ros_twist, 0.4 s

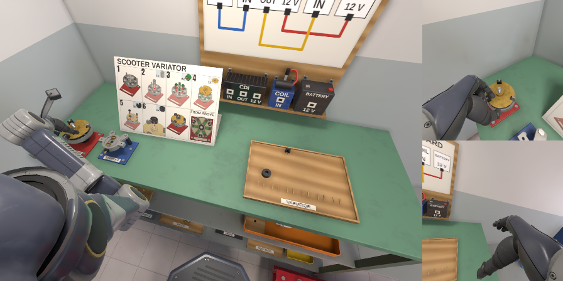R 338 -409 1130, 46 15 -87, 81 -46 36, 96, tips 15 -12 123, 21 106 124, 4 106 125, -13 107 122, -28 104 102. L 369 636 926, 45 -2 -89, -13 -99 -4, 15, tips 15 -25 125, 15 -68 126, 7 -43 69, -10 -40 61, -22 -40 55. Base. Head 18 52. Camera 104 24 1422, 59 19 -78, 31 -95 0

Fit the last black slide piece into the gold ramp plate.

right_twist: {linear: {x: 0.000, y: 0.000, z: 0.000}, angular: {x: 0.00, y: 0.00, z: 0.00}}
right_gripper: {position: 0.096}
right_thumb: {thumb_x: 0.000, thumb_y: 0.000, thumb_z: 0.000}
right_index: {index_x: 0.000, index_y: 0.000, index_z: 0.000}
right_middle: {middle_x: 0.000, middle_y: 0.000, middle_z: 0.000}
right_ring: {ring_x: 0.000, ring_y: 0.000, ring_z: 0.000}
right_little: {little_x: 0.000, little_y: 0.000, little_z: 0.000}
left_twist: {linear: {x: 0.045, y: -0.171, z: 0.021}, angular: {x: 0.05, y: 0.18, z: -0.69}}
left_gripper: {position: 0.016}
left_thumb: {thumb_x: 0.000, thumb_y: 0.000, thumb_z: 0.000}
left_index: {index_x: 0.000, index_y: 0.000, index_z: 0.000}
left_middle: {middle_x: 0.000, middle_y: 0.001, middle_z: 0.008}
left_ring: {ring_x: 0.000, ring_y: 0.001, ring_z: 0.006}
left_little: {little_x: 0.000, little_y: 0.001, little_z: 0.003}
cmd_vel: {linear: {x: 0.000, y: 0.000}, angular: {z: 0.000}}
head: {pan: 0.00, tilt: 0.00}
